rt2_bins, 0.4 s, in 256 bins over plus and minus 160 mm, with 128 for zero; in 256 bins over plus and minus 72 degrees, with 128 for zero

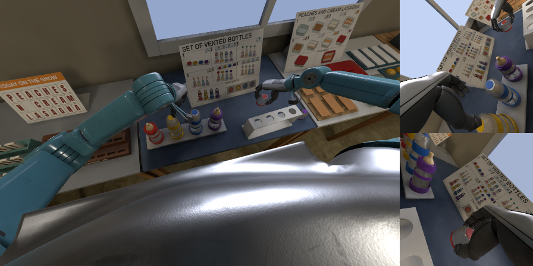R 431 -415 116, 0 0 -100, 86 50 0, 37, tips 15 20 124, 21 72 125, 4 73 125. L 412 -11 222, 9 13 -99, -85 53 -1, 58, tips 15 -10 124, 22 -83 125, 4 -83 125. Base. Camera 95 -15 647, 41 -10 -91, -25 -97 0

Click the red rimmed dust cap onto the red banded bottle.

0 111 190 180 128 128 128 194 128 128 128 128 128 128 128 128 128 138 207 124 123 131 135 100 128 128 128 128 128 128 128 128 128 128 128 128
